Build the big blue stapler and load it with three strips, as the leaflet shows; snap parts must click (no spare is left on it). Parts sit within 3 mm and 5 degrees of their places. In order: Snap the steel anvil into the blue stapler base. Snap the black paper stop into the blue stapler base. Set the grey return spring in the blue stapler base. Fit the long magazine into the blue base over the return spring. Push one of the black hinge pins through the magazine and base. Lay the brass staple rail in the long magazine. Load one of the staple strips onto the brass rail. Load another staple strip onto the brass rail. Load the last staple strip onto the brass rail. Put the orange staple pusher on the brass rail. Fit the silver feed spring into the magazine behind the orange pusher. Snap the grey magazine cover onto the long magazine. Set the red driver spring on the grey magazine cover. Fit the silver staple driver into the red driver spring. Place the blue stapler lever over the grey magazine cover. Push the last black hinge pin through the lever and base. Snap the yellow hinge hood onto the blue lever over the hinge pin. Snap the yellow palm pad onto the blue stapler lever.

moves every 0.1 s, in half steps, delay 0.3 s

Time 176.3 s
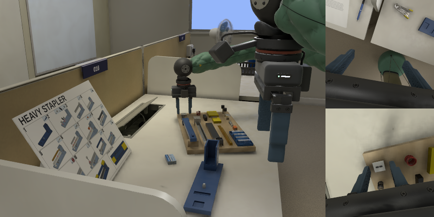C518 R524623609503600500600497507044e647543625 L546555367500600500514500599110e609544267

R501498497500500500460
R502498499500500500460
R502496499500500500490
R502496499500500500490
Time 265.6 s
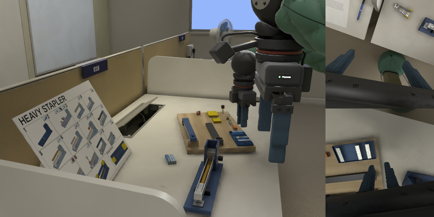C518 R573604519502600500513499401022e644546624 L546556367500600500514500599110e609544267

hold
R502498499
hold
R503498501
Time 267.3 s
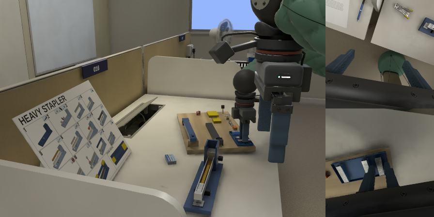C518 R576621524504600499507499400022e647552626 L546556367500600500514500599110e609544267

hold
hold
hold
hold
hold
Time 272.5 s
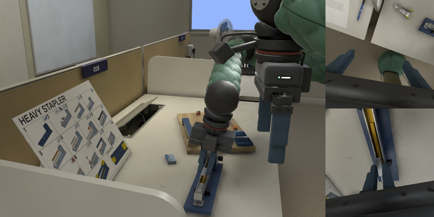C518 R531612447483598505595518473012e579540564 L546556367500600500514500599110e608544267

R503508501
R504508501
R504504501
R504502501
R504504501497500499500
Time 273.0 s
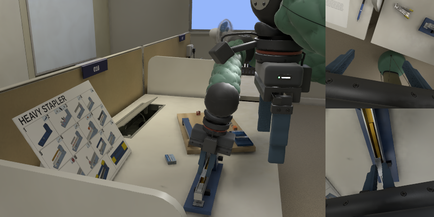C518 R531614447483598505595518473012e579541564 L546556367500600500514500599110e608544267

R502504499497500490500
R497502499494500483500
R497502499493500477500
R500502500493500479500
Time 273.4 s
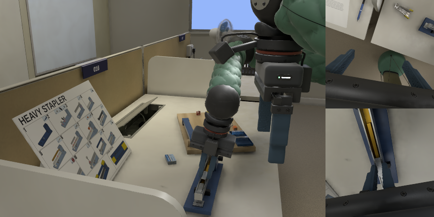C518 R532615447484599504595516473012e579542564 L546556367500600500514500599110e608544267

R503500501496500487500
R503498501
hold
hold
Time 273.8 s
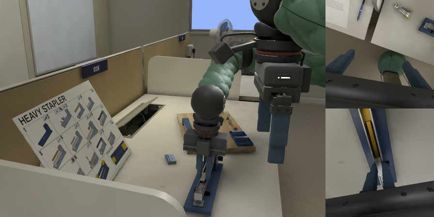C518 R531616447500600500596500473012e578547564 L546556367500600500514500599110e608544267

hold
R501498502500500500510
hold
R503498501
hold
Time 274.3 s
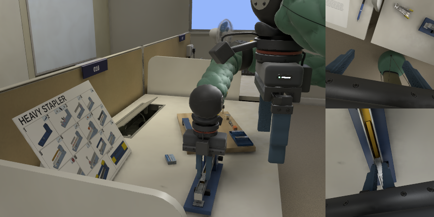C518 R531616447500600500596500473012e578547564 L546556367500600500514500599110e609544267

hold
hold
R504478505500502500500
R509458514500506500500
R521446537500512500500e519474527
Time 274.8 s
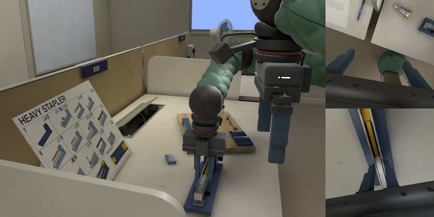C518 R531616447500600500596500472022e578547564 L546556367500600500514500599110e609544267

R535448562500520500500e532476548
R542454579500526500500e544480566
R547464586501530497500e551484572
R544472585501534497500
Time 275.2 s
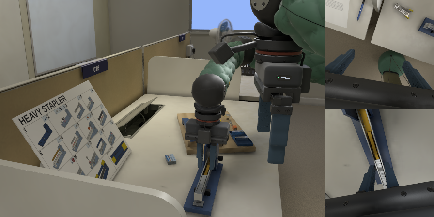C518 R535607454500600500593500464022e583541571 L546556367500600500514500599110e608544267

R544476583502536499500
R542480579502534499500
R542482579501534497500
R539488576499534498500e553502554
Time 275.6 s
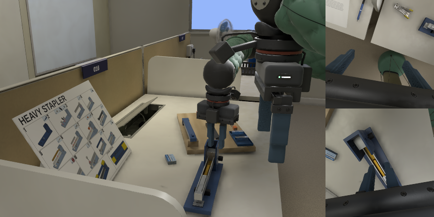C518 R543601469501600500584499445022e592538583 L546556367500600500514500599110e609544267

R539490574499534498500e558498555
R540490573501534497500
R540492573502534499500
R539494576502534499500
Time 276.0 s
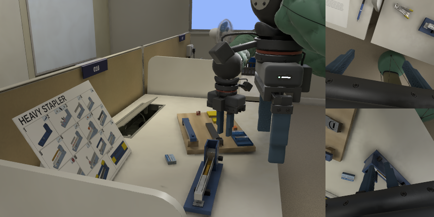C518 R552598488501600500565499424022e609537600 L546556367500600500514500599110e609544267

R540496579501534497500
R542500579499534498500
R543506581500534500500e577516549
R545512586502534499500e583518549
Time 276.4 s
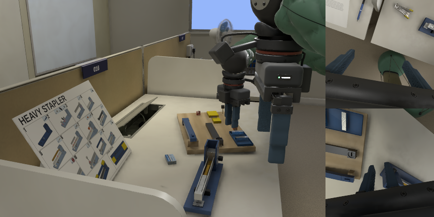C518 R560597502502600500546499411022e620538609 L546556367500600500514500599110e609544267

R547518588501532497500e584526544
R542528577501526497500e576532541
R533538563502522499500e560534531
R521540539502514499500e533528517
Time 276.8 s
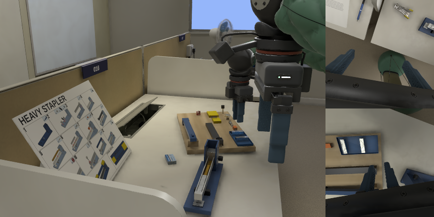C518 R569600519503600500522499402022e638541621 L546556367500600500514500599110e609544267

R511534520500510500500e513520506
R504520507e500508500
hold
hold
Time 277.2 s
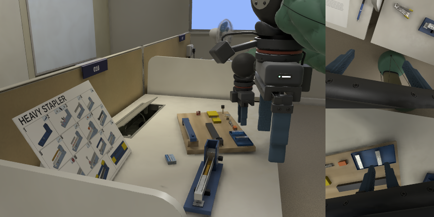C518 R575608531503600500508500400022e653548628 L546556367500600500514500599110e609544267

hold
hold
hold
hold
R501498497
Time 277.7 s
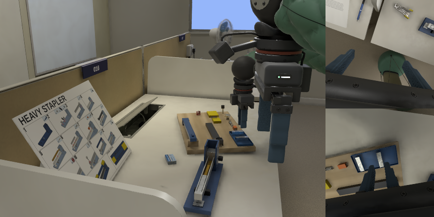C518 R575610531503600500506499400022e654549629 L546556367500600500514500599110e609544267

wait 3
R503516501
R503532501
R500538500
R500534500
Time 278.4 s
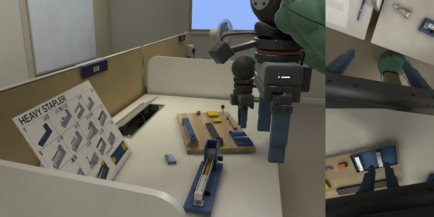C518 R575610531503600500507499400022e654549628 L546556367500600500514500599110e609544267

R502526499
R504520501
R503512501500498500500
R502506499
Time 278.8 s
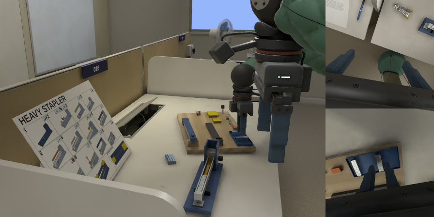C518 R575618531503600500507499400022e653552629 L546556367500600500514500599110e609544267

hold
hold
R501498502500500500486
hold
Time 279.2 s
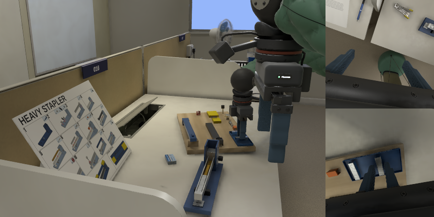C518 R575621531504600500507499400022e653553629 L546556367500600500514500599110e609544267

R502498499
hold
hold
hold
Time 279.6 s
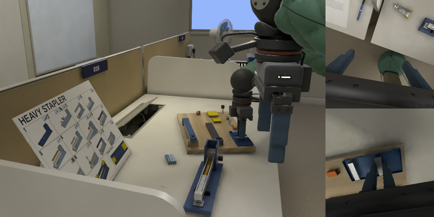C518 R575621531504600500507499400012e653553629 L546556367500600500514500599110e609544267

R498480494500496500500
R493460485501492502500e475480487
R481448466503486503500e453466479
R472446446503478503500
R465452431503472503500
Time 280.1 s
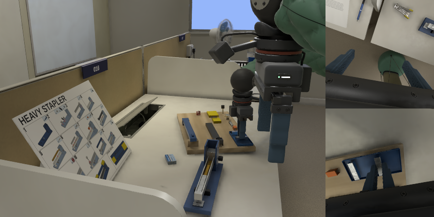C518 R575618530504600500509499400012e651551628 L546556367500600500514500599110e609544267

R462458428503468503500
R463466430503468503500
R466470433501468504500e423476449
R466474435502468506500e430476451
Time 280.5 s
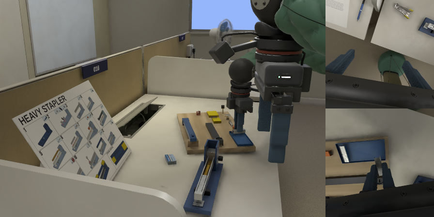C518 R568608518501600503527502404012e635544620 L546556367500600500514500599110e609544267

R467476437502466506500e430480447
R468480439504466505500e436484451
R468482439504468505500e438488451
R468484439502468506500e441488448
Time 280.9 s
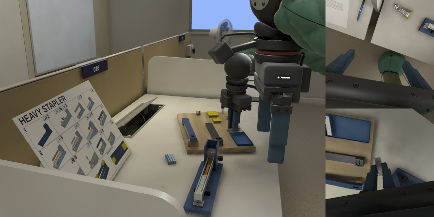C518 R559602504497600505549505413012e620538610 L546556367500600500514500599110e609544267

R467486437501466504500
R465488438503466503500
R466492435504468505500
R466496433502468506500
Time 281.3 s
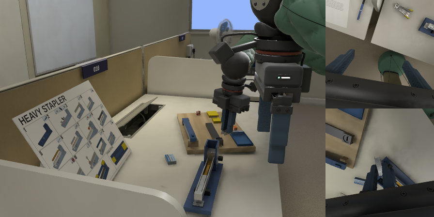C518 R552599490493600506569509428012e608535599 L546556367500600500514500599110e609544267

R463500430502466506500
R459508425502466506500e439506429
R461520424502468506500e441510427
R468534435501474504500e450516436
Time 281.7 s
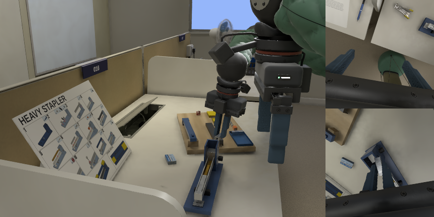C518 R545598478489599507582513445012e599534590 L546556367500600500514500599110e609544267

R474544452501478504500e459530450
R485544473501484504500e471532469
R494540489501490502500
R501524497
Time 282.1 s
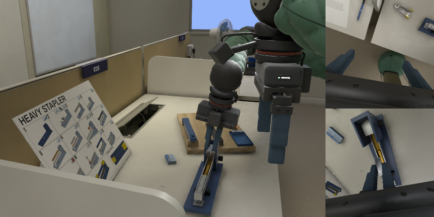C518 R536604460485599505593516467012e586536575 L546556367500600500514500599110e609544267

R502512499
hold
R503498501
hold
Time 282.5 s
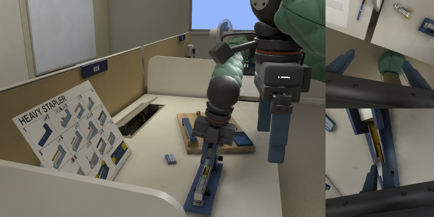C518 R534611458484599505595517473012e584539573 L546556367500600500514500599110e609544267

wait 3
R503496503
hold
R503498503
hold
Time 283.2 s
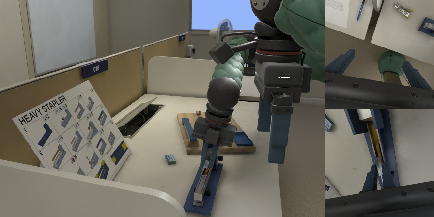C518 R534612458484599505595517473012e584540573 L546556367500600500514500599110e609544267

hold
hold
R503502501
R503506501
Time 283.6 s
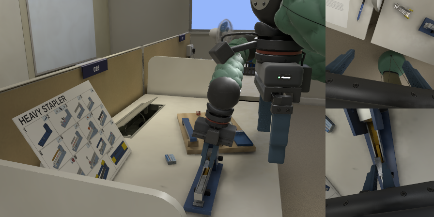C518 R534612458484599505595517473012e584540573 L546556367500600500514500599110e609544267

R503508501
R504506501
R504504501
R504502501
R504502501497498499500
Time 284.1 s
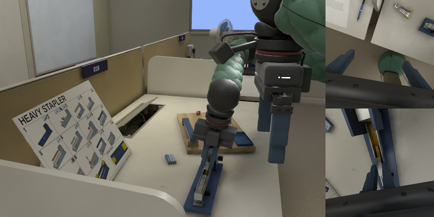C518 R534614458484599505595517473012e584541573 L546556367500600500514500599110e609544267

R500502500496498489500
R498502501494500481500
R499502498493500477500
R500502500494500481500
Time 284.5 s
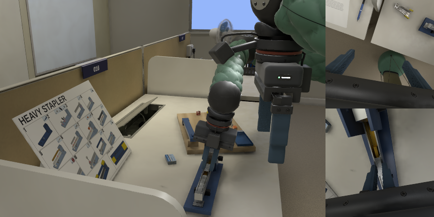C518 R535615458485599504595516474012e584542574 L546556367500600500514500599110e609544267

R501500502499500490500
R503500501
hold
hold
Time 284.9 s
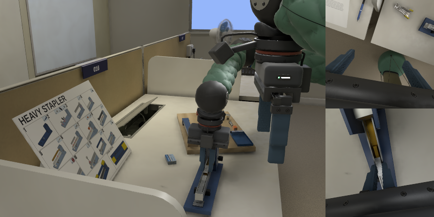C518 R534616458500600500596500473012e583546573 L546556367500600500514500599110e609544267

hold
R501496502498502501510
hold
R503498501500500500500
hold
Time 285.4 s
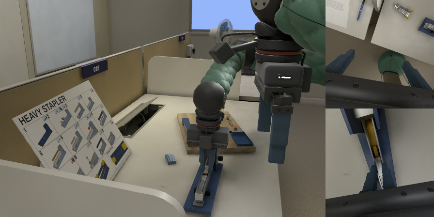C518 R534616457500600500596500473012e583546573 L546556367500600500514500599110e609544267

hold
hold
R504476505500500500504
R506456511500498500500
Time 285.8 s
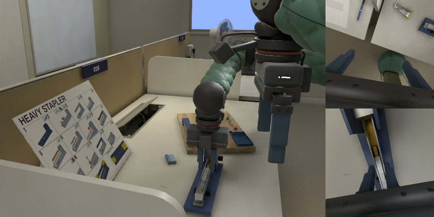C518 R534616457500600500596500473022e583546573 L546556367500600500514500599110e609544267

R514442529e516476518
R522440550500496500500e531474538
R529446570500494500500e543482554
R533456582499492498500e550494564
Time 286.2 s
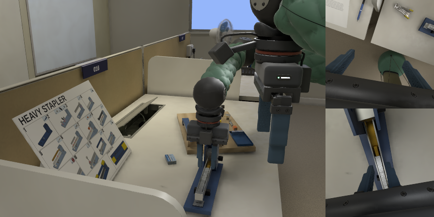C518 R535611459500600500596500474026e586542576 L546556367500600500514500599110e609544267

R535464589499492498500e555500566
R536470591499492498500e559502565
R538476591500492500500e563504566
R539480595500492500500e568512566
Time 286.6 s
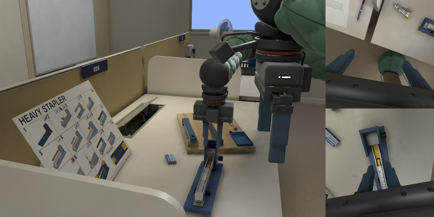C518 R541600474500600500598500478026e598539590 L546556367500600500514500599110e609544267

R539484595501490497500e569514564
R536488593501490497500e570514559
R536492593499490498500e573516556
R539494595499490498500e580518558
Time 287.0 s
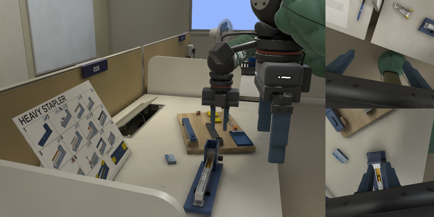C518 R549596494500600500599500484026e614540605 L546556367500600500514500599110e609544267

R539496595499492498500
R536498593501492497500
R540504596501490497500
R539506595500490500500e585524542
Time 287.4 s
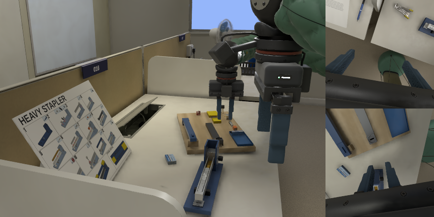C518 R556595512501600499600498491026e628542615 L546556367500600500514500599110e609544267

R537510595500492500500e586522537
R536514593500492500500e584526534
R537522589499492498500e578530527
R536528585501494497500e573528523
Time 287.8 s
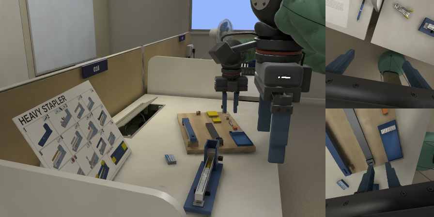C518 R565596534502600499600498499026e652548628 L546556367500600500514500599110e609544267

R530536574502496499500
R522540556500496500500
R516542537500496500500
R509536520
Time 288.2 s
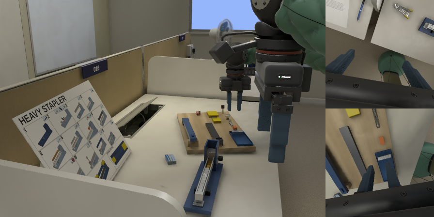C518 R571601551503600499600497503026e667553632 L546556367500600500514500599110e609544267

R504520505
hold
hold
hold
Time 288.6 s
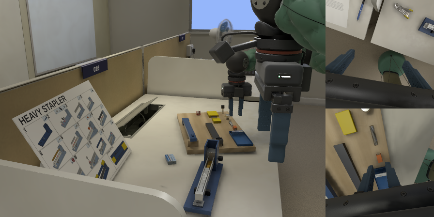C518 R575609560503600499600497506026e675558634 L546556367500600500514500599110e609544267

R502496499
hold
R499496498
hold
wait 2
